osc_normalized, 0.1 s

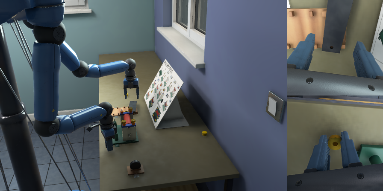R 289 -126 29, 0 0 -100, 7 100 0, 23. L 592 230 105, 0 0 -100, 87 -50 0, 69. Base. Camera -76 -1279 868, 41 81 -42, 89 -46 -3

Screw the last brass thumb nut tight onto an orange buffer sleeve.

[0.004, 0.004, 0.103, 0.000, 0.000, 0.000, 0.63, 0.000, 0.000, 0.000, 0.000, 0.000, 0.000, -0.46, 0.000, 0.000, 0.000]
